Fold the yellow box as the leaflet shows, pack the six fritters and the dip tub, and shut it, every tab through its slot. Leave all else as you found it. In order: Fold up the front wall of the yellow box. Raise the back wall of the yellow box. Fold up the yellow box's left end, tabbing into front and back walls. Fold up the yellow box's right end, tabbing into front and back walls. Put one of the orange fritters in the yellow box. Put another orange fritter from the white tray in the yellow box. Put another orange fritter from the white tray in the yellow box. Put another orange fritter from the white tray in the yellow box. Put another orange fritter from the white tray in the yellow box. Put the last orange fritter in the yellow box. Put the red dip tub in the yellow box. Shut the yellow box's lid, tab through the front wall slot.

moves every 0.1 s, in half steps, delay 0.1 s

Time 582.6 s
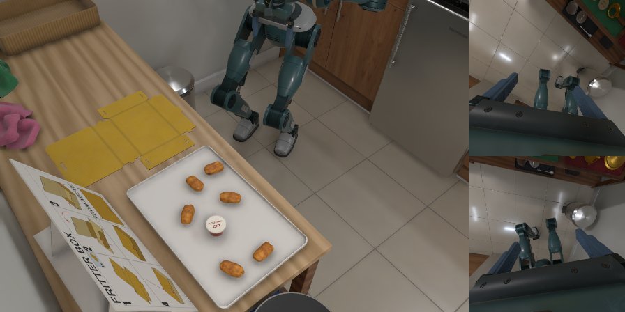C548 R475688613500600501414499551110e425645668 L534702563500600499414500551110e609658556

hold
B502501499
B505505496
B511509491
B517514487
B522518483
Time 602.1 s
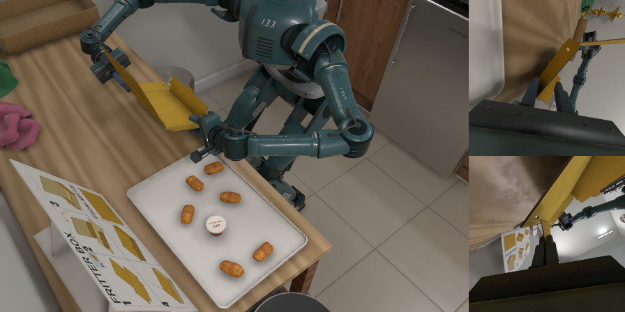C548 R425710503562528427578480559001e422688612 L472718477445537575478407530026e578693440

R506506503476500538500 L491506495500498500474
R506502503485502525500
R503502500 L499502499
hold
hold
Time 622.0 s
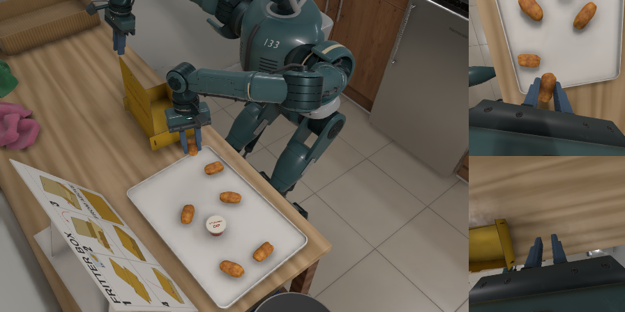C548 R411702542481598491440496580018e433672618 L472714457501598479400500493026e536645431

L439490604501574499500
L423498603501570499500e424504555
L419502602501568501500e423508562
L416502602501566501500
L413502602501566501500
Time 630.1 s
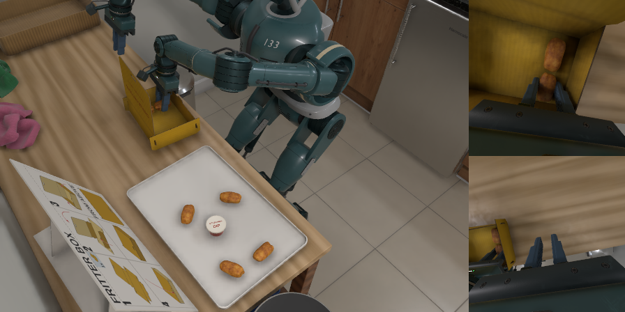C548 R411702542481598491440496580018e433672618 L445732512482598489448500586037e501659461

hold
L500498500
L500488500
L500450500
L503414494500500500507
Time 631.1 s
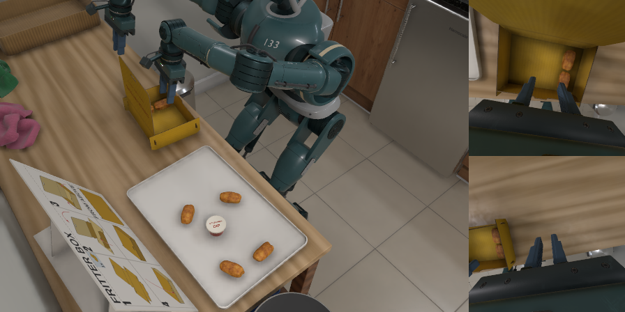C548 R411702542481598490440496580018e433672618 L457713492481598491455499589044e516648445

L565502394499512499500
L567504396499514499500
L567504396499514499500e602518428
L567506393500512500500e608522436
L567506396500512500500e610530446
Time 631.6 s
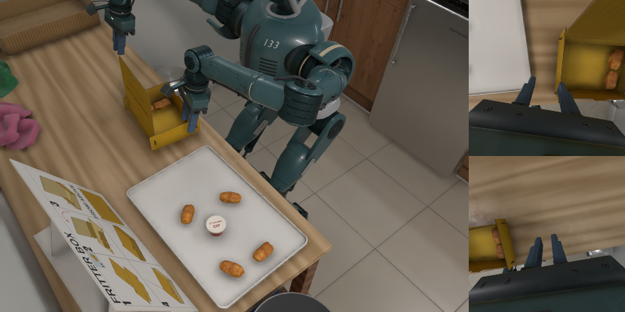C548 R410702542481598490440496580018e433672618 L474713465480598493466499594044e544653423

L567510396500512497500e610534458
L567510396500512497500e611538469
L567508396499512499500e610538479
L568510397500512500500e606542489
L568510397500512500500e600542498
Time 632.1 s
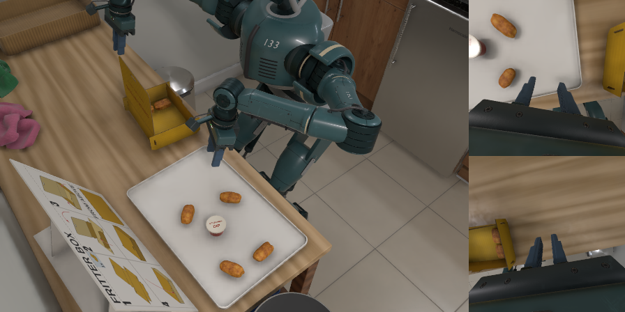C548 R411702542481598490440496580018e433672618 L492715436479598496477499597044e575664415

L564510401499512499500
L544518426499508499500
L524524457499504499500
L508516480
hold
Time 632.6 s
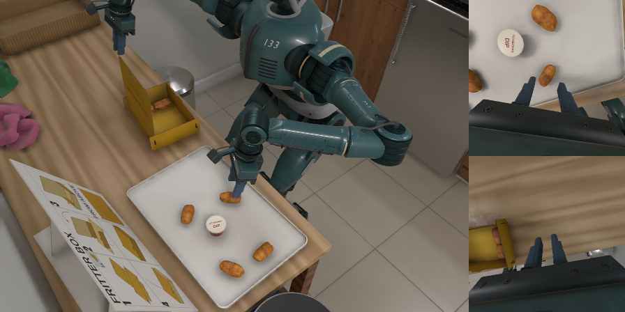C548 R410702542481598491440496580018e433672618 L503720419479598497484500599044e589671415

L500502500500500500500
L499500501
L499504501500500500497
L491528498500502500497
L484554496
L484556496
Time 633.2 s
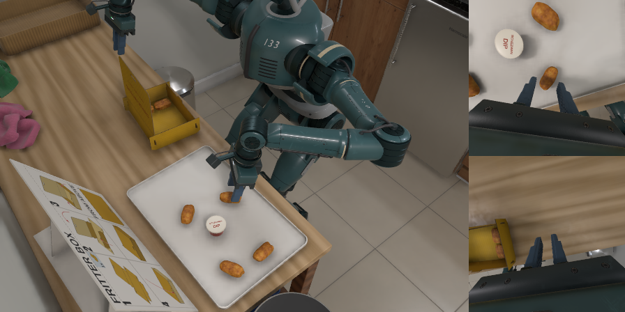C548 R411702542481598491440496580018e433672618 L501726419480598497485500599041e587673415

L490544499500500500485
L496524499
hold
L500506497
L501502499
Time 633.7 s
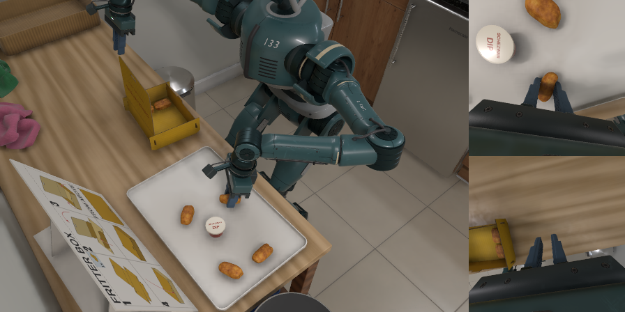C548 R411702542481598490440496580018e433672618 L499731419479598497485500599027e586674414

L501480499
L496454504e499482501
L476442529499496501500e473470500
L454446558499492501500e443458499
L438462579500488500500
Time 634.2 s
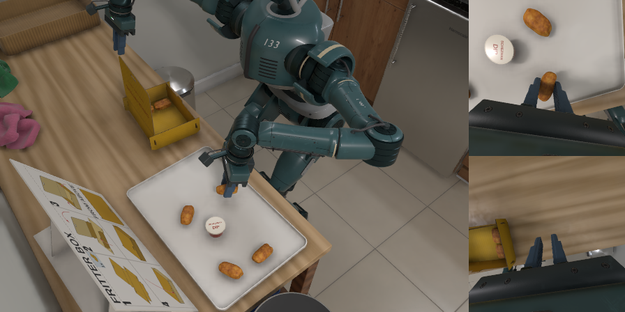C548 R411702542481598491440496580018e433672618 L494721425479598496482500598026e580668414

L433476588500486500500
L429482592500486500500
L429484592500488500500
L429484592500488500500e396462529
L431484592500486500500e395464539
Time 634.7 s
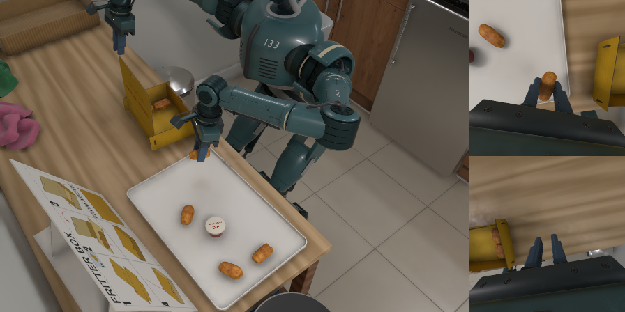C548 R411702542481598491440496580018e433672618 L475715450481598493469500595026e552658418

L430486590501486501500e400470546
L429490592501486501500
L429494592500486500500
L429498595500486500500
L429502595501488501500
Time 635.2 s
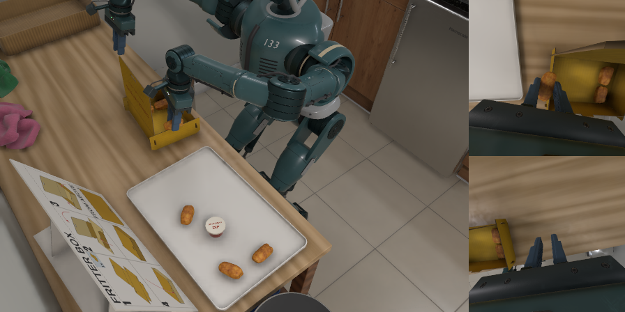C548 R410702542481598491440496580018e433672618 L455713476482598491456501590026e524652435

L431504589501488501500
L437510580500488503500e432500579
L449514567500490503500
L470510538
hold
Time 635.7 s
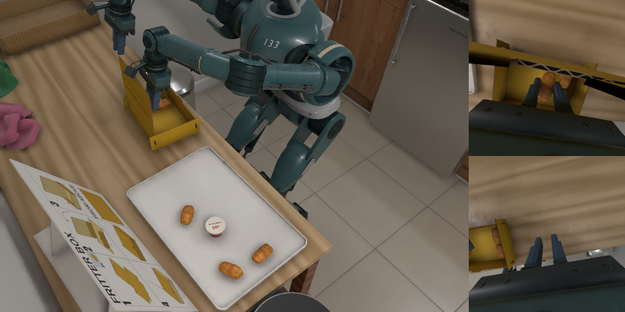C548 R410702542481598491440496580018e433672618 L441716496482598489448500585026e508653453

L500500497500500500500
hold
hold
L494540497
L490576493
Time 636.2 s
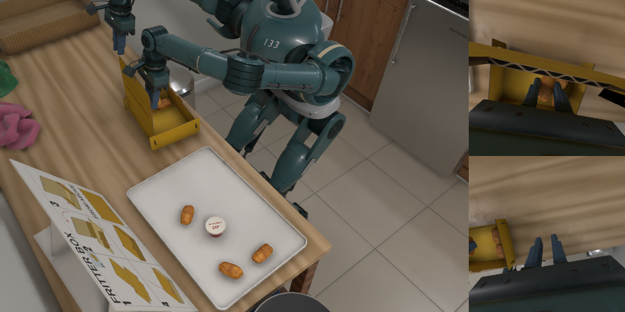C548 R411702542481598491440496580018e433672618 L440719495482598489448500585026e507655453

L490574493
L493550496
L497532497
L499516499500500500509
L499508499
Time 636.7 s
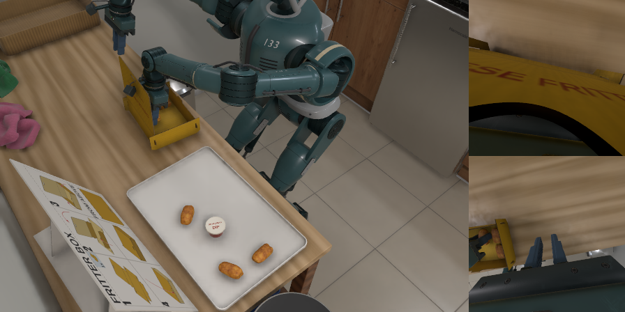C548 R411702542481598491440496580018e433672618 L439732494483598489448500585031e504662453

hold
L500500500
L501490501
L507452504
L514414502500500500507
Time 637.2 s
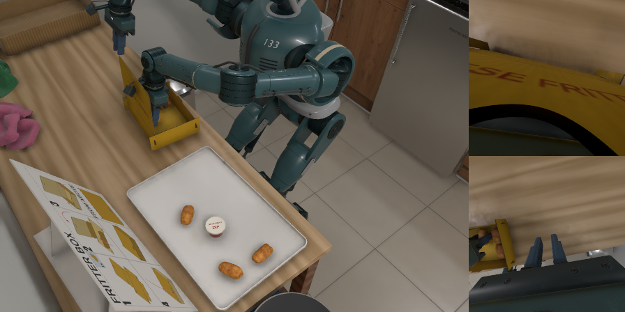C548 R410702542481598491440496580018e433672618 L439728495483598489448500585035e505660452

L528410482500492500500
L542430454500484500500
L555462426500476500500e559466445
L561490404500470500500e568478435
L565502394500468500500e574490432
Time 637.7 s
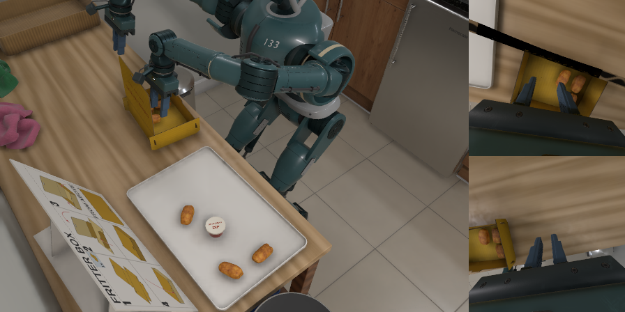C548 R411702542481598490440496580018e433672618 L453713477484598486432500573042e519650441

L562504391500468500500e575500436
L554504389499468499500e572504446
L544506385500468497500e568508454
L535508383501468499500
L529508380500468500500
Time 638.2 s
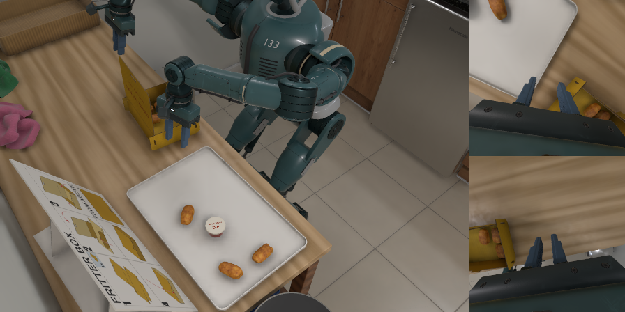C548 R411702542481598490440496580018e433672618 L466714445490598483413499549042e539651426

L528510379499470499500
L526510380499470499500
L526510380499468499500e535514483
L525512387500470500500e528512488
L517518417499480501500
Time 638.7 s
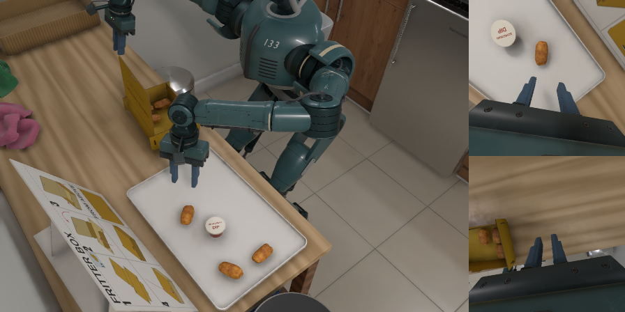C548 R411702542481598491440496580018e433672618 L472717415495598481403500524042e550656419

L509524452497490500500
L503516479499496499500
hold
hold
hold
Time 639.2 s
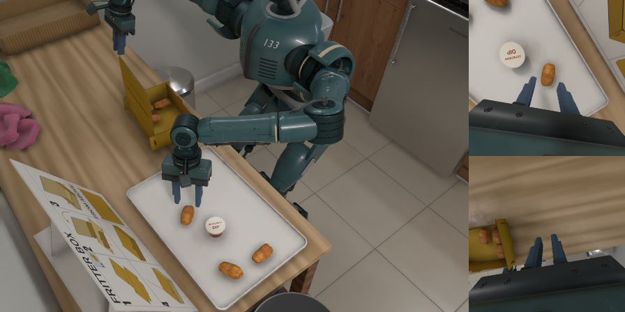C548 R411702542481598491440496580018e433672618 L473720409496598480402500520042e550659418

hold
hold
L494528492500496500500
L491554483500494500500
L495560482500496500500
L498546487499498501483
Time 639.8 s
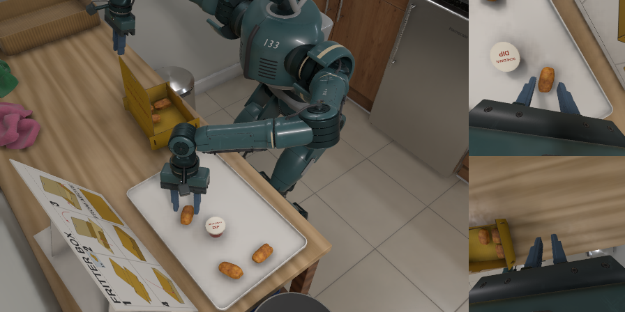C548 R410702542481598491440496580018e433672618 L472730406497598480401500517042e548663418

L500524494
L499508499500500500500
hold
hold
hold
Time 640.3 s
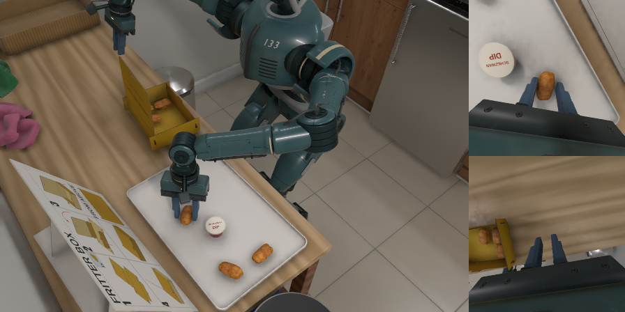C548 R411702542481598491440496580018e433672618 L472731406496598479401500517027e548664417

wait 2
L503500500
L503478500
L500454506500502500500
L492440539500510500500
L486446574500518500500e493464513
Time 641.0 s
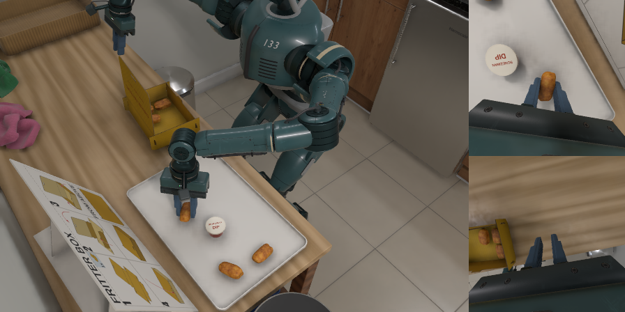C548 R411702542481598491440496580018e433672618 L472725407496598479402500518026e548661418

L481462600500524500500
L479476611500528500500
L479484614500530500500
L480484615500530500500
L480484615501528499500e459476530
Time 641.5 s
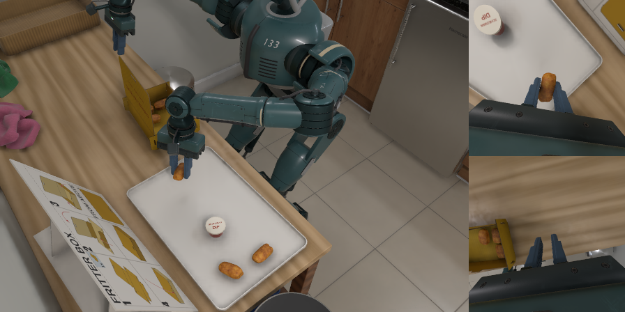C548 R410702542481598491440496580018e433672618 L467717436491598481409500542026e541654423

L478484616501528499500
L476488617501530501500
L475490616501530501500
L470494614500530500500
L468498614500530500500e436490555
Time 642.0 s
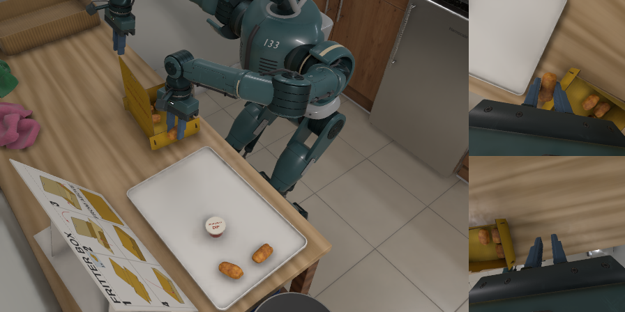C548 R411702542481598491440496580018e433672618 L460713471486598484427500568026e526649434

L466502616501530501500e439492560
L468504614501530501500
L470510600501526499500
L475514583501522499500
L488512546501512501500
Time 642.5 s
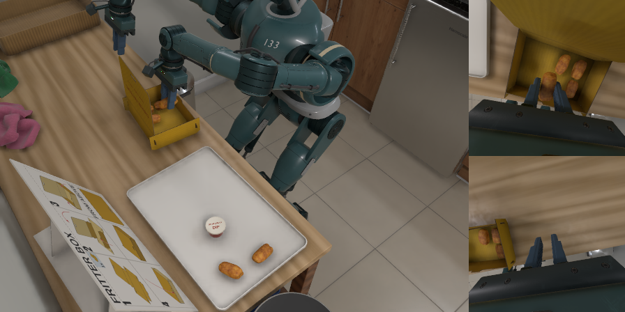C548 R410702542481598491440496580018e433672618 L452715500483598489447501585026e511650451

L496504516
hold
L499500499500500500500
hold
L501500499
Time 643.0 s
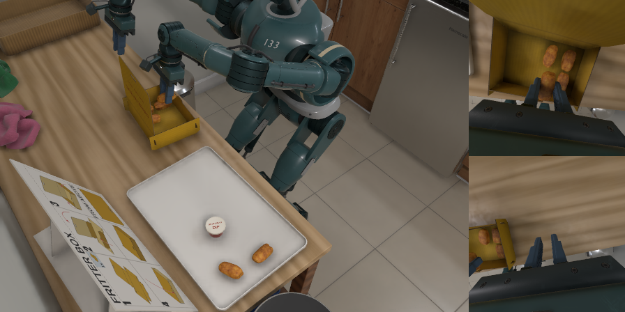C548 R410702542481598491440496580018e433672618 L451716502482598489448500585026e510650452

L501506499
L500538500
L500570500
L500570500
L500552500
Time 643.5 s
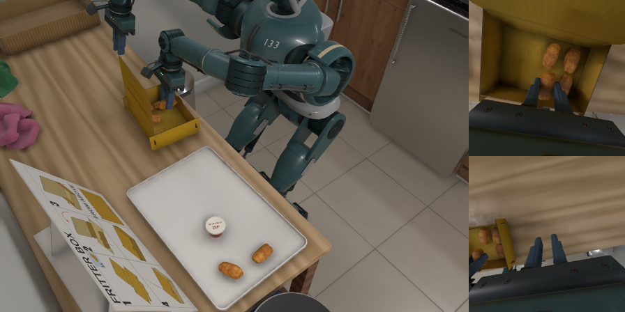C548 R410702542481598491440496580018e433672618 L451726502482598489448500585026e507656451

L500532500
L500518500500500500510
hold
L500502500
L500500500
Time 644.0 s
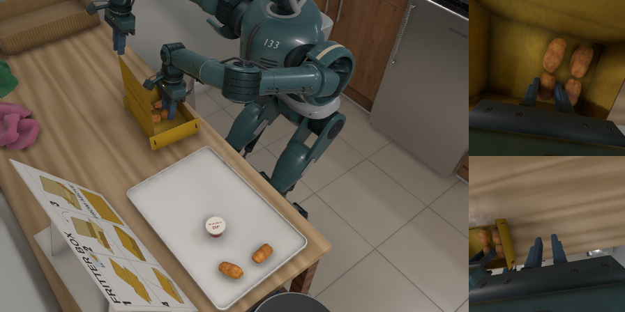C548 R411702542481598491440496580018e433672618 L451732502482598489448500585036e506658451

L500488500
L500448500e511470502
L503412494500500500505e523454499
L517412470
L534434439500498500500
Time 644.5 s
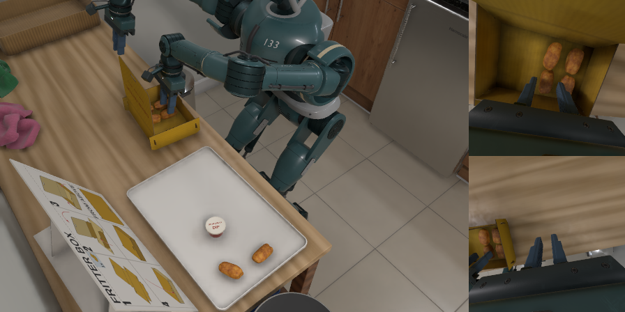C548 R411702542481598490440496580018e433672618 L452719501482598489448500585041e512651449

L550464413500494500500
L561488399500494500500
L565502389499494499500e590502423
L565504389499494499500e595506430
L565504391500494500500e599514437
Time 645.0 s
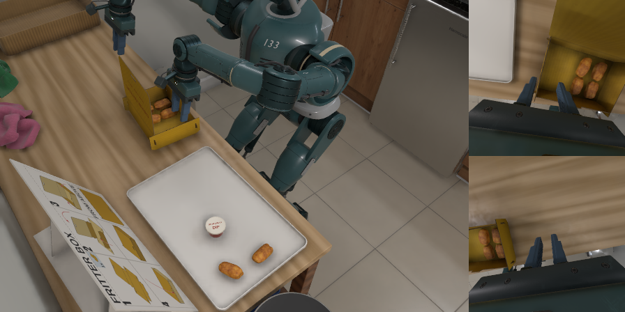C548 R410702542481598490440496580018e433672618 L469713472482598488443500582041e535649429

L565506391500494500500
L564506390499494499500
L565504389500494497500
L565506391500494497500e604530473
L566506390499494499500e603532483
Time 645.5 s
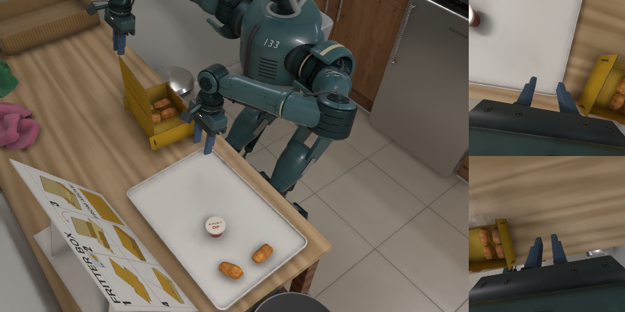C548 R410702542481598490440496580018e433672618 L485714444483598488439499580041e564658416

L564504393500494500500e596536491
L565506391500494500500e588538497
L565506389499494499500e581538501
L565506391499494499500e568536506
L564506393499494499500e560530509
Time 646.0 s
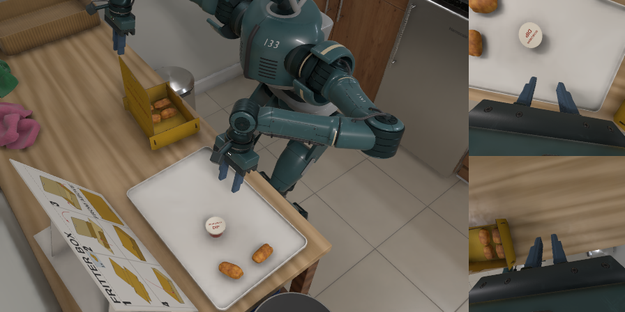C548 R411702542481598490440496580018e433672618 L503715414484598487435499576041e588668416

L564506393500494500500e550526511
L565506391500494500500e540524510
L563506397499494499500e529520507
L544514423497496500500e517512505
L521522454
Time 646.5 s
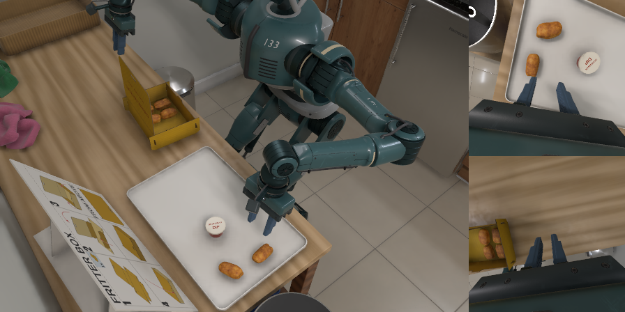C548 R411702542481598491440496580018e433672618 L520717385485598486431500572041e598674418

L506514479499498499500
hold
L500500500
hold
L499504499
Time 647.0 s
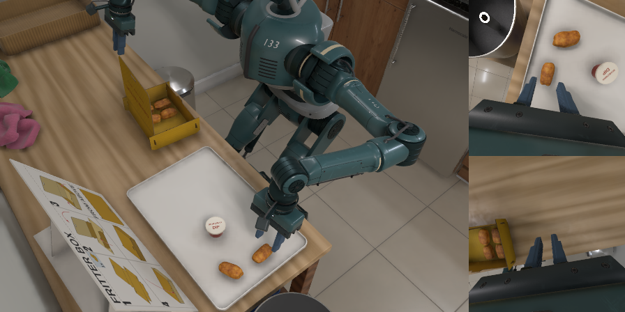C548 R411702542481598491440496580018e433672618 L522720380486598485430500572041e598674418

L491526489
L485550481
L488554483
L493544490499500501485
L497524497
